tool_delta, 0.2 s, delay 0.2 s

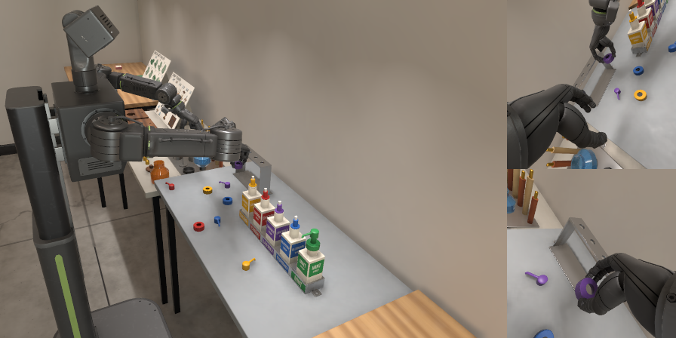R -37 684 1384, 0 100 0, 65 0 76, 32, tips 12 16 104, 20 60 105, 5 61 105, -8 36 47, -18 35 43. L -239 626 1511, 0 100 0, -100 0 3, 45, tips 12 -11 104, 20 -68 105, 5 -68 106, -8 -34 55, -18 -33 50. Base. Camera 829, 2 45 89, 100 -4 0

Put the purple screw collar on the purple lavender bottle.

R405483456500500476486t501516497i499492498m501493498r500499500l500500500 L501500500500500500501t500500500i500501500m500500500r500500500l500500500
